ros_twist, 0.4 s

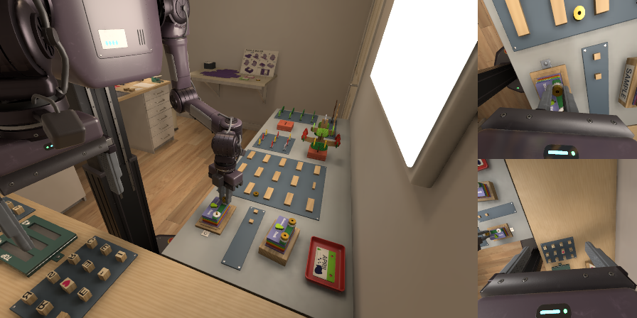R 399 -322 364, 0 0 -100, 0 -100 0, 110. L 371 90 64, 0 0 -100, 98 -18 0, 20. Base. Camera 702 -410 595, -42 74 -53, 86 51 3

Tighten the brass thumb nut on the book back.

right_twist: {linear: {x: 0.000, y: 0.000, z: 0.000}, angular: {x: 0.00, y: 0.00, z: 0.00}}
right_gripper: {position: 0.110}
left_twist: {linear: {x: -0.002, y: 0.002, z: 0.000}, angular: {x: 0.00, y: -0.01, z: -2.25}}
left_gripper: {position: 0.013}
cmd_vel: {linear: {x: 0.000, y: 0.000}, angular: {z: 0.000}}
